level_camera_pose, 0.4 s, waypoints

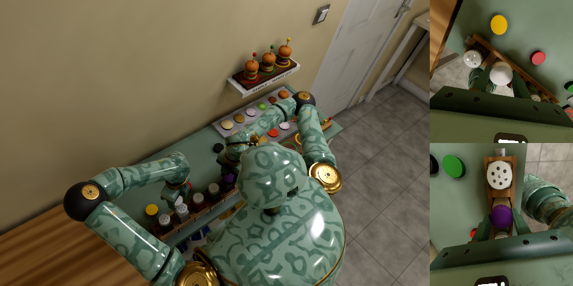R 152 1042 663, 0 100 1, 76 0 -65, 45. L -43 1012 541, 0 100 1, 44 0 90, 45. Base. Camera 1144, 7 78 62, 100 -9 0
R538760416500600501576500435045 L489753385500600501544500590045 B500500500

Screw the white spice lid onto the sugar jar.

R538761416500600500495500400036 L489754385500600500542500591037
